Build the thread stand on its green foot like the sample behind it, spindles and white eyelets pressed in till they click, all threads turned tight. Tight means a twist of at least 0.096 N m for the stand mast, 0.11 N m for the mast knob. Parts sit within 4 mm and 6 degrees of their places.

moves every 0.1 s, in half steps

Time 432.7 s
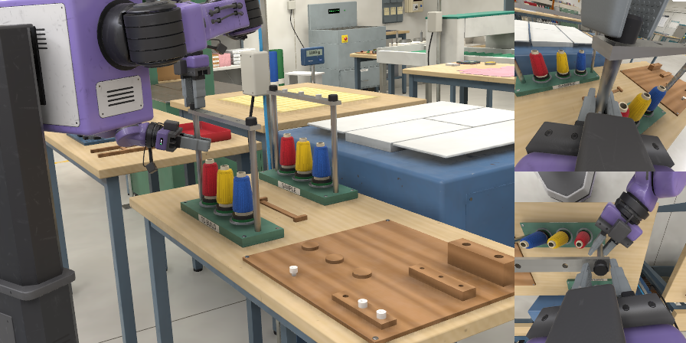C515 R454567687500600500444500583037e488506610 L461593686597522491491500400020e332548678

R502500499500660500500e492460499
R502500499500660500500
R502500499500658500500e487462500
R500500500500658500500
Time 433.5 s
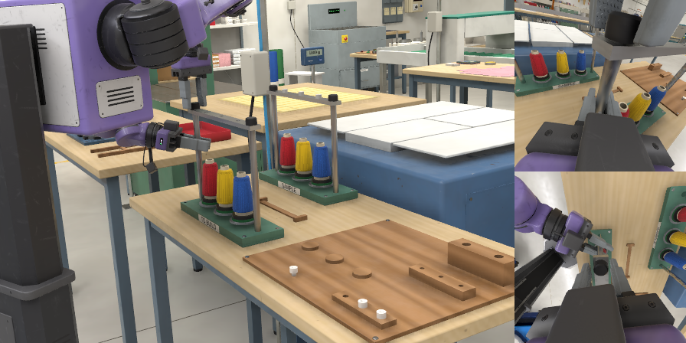C515 R454567686500600500585499552037e484495610 L461593686597522491491500400020e332548678

R503500500500660500500
R503500500500658500500
R500498500500658500500e472466500
R500500500500658500500
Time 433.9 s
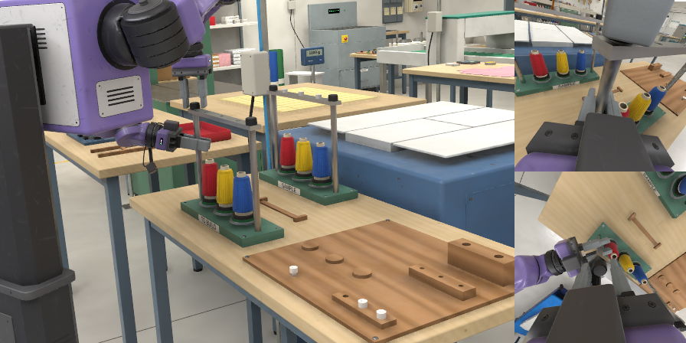C515 R454567686500600500597500474037e480489610 L461593686597522491491500400020e332548678

R500500500500658500500
R500500500500658500500e466470499
R501500502500658500500
R501500502500658500500
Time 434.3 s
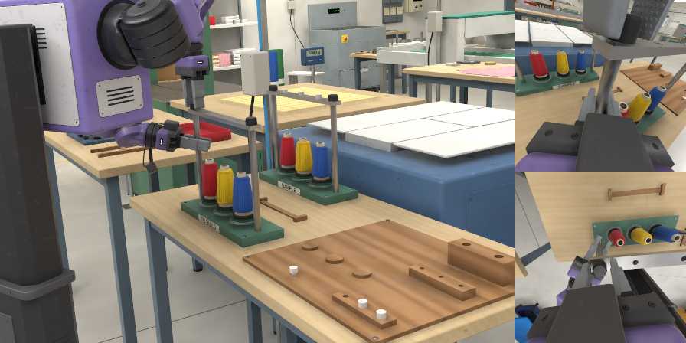C515 R454567686500600500549500413037e475485610 L461593686597522491491500400020e332548678

R501500502500636500500
R500500500500592500500
R500498500
R502500499
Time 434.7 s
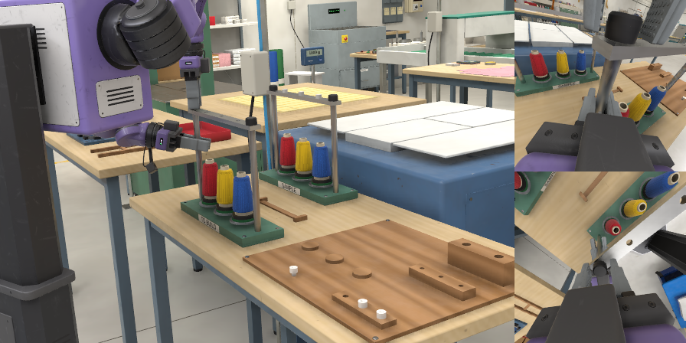C515 R454567687500600500493500400037e470482610 L461593686597522491491500400020e332548678

R500500500500506500463
hold
R500500500
hold
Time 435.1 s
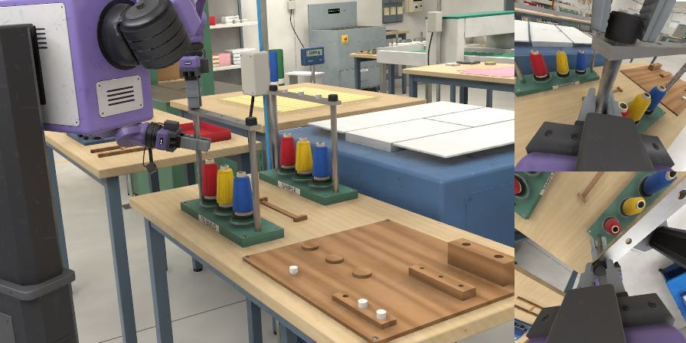C515 R454567687500600500490500401024e470482610 L461593686597522491491500400020e332548678

R500500497500476500500e513506500
R500500497500432500500
R500500497500388500500
R500500497500358500500e540524498
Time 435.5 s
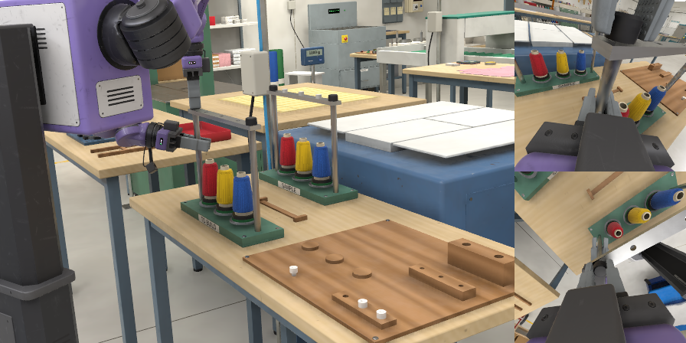C515 R454567687500600500521500402024e472483610 L461593686597522491491500400020e332548678

R500500497500346500500
R500500497500340500500
R500500497498338501500e540536498
R500500497498338501500
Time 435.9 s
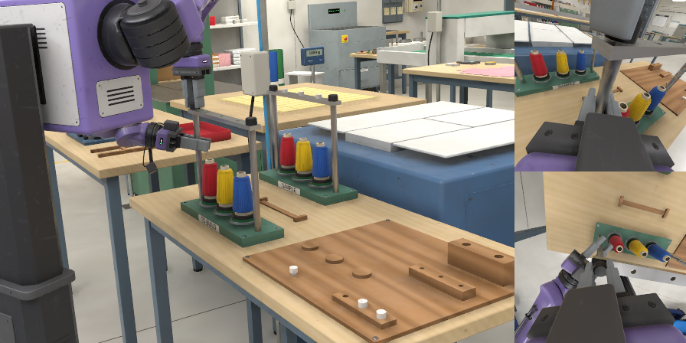C515 R454567687501600500585499447024e477487610 L461593686597522491491500400020e332548678

R500498497498338501500
R500498497498338501500e534542501
R500498497498338501500
R502498496498338501500
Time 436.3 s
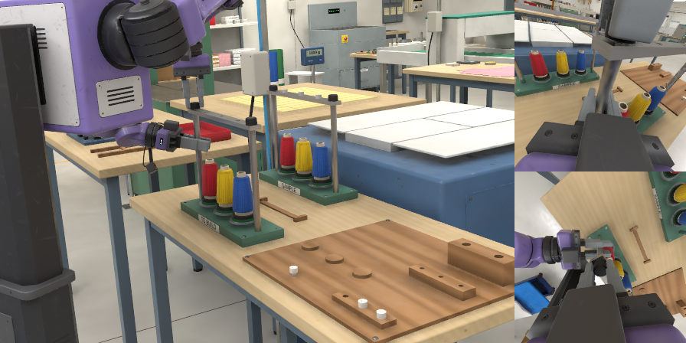C515 R454567687501600500597499525024e482492610 L461593686597522491491500400020e332548678

R503498497498338501500e527542499
R503498497498338501500
R503498497498336501500
R503498497498338501500e518544500
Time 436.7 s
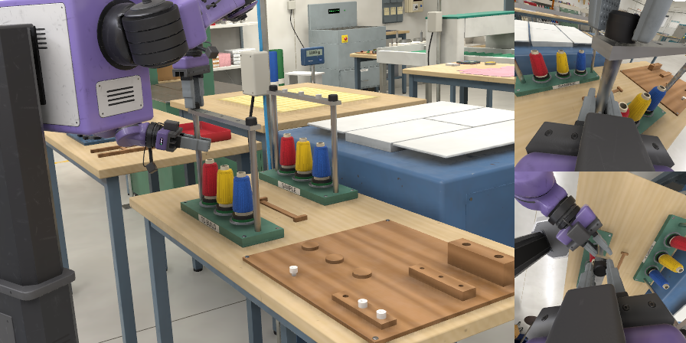C515 R454567687500600501548499588024e485498610 L461593686597522491491500400020e332548678

R503498497498338501500
R503498497500338500500
R504498499500338500500e513540500
R504498499500338500500
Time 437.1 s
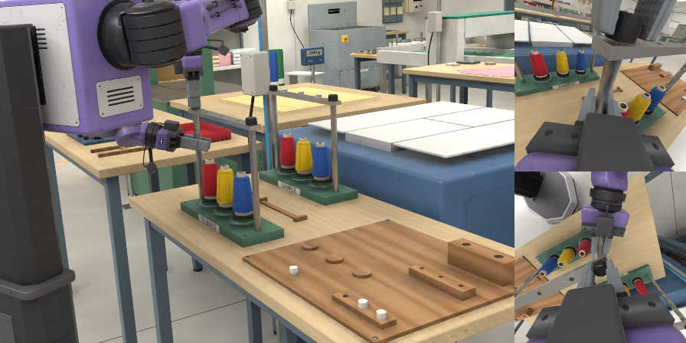C515 R454567687500600501469499595024e488503610 L461593686597522491491500400020e332548678

R504498499500338500500e510546500
R504498499500338500500
R503498500500340500500
R503498500500340500500e501538502
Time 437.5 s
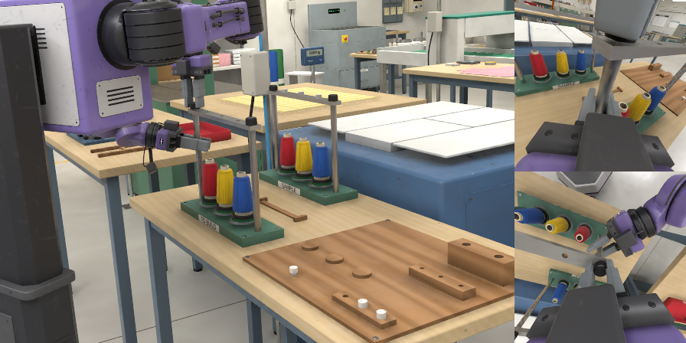C515 R454567686499600500409499542024e489509610 L461593686597522491491500400020e332548678

R503498500500340500500
R503498500502340499500e500538500
R503498500502340499500
R503498500502340499500e497538500
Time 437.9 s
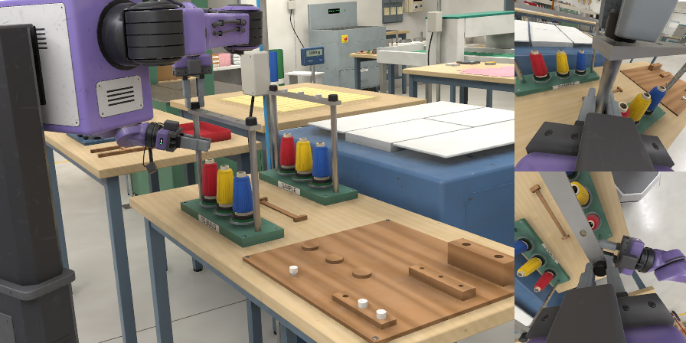C515 R454567686500600500407500463024e489515610 L461593686597522491491500400020e332548678

R503498500500364500500
R501498502500408500500
R501498502500450500500
hold
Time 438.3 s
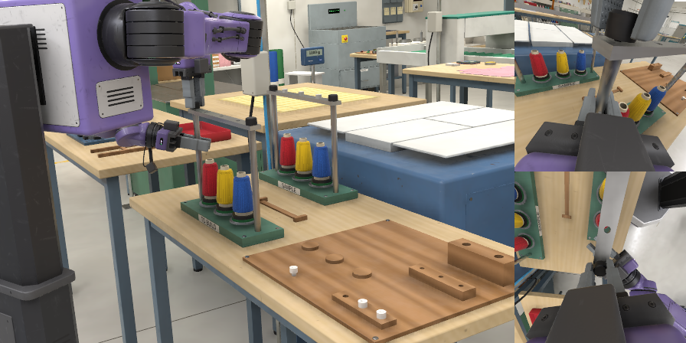C515 R454567687500600500436499423024e488519610 L461593686597522491491500400020e332548678

hold
hold
hold
hold
R500498500502502499513
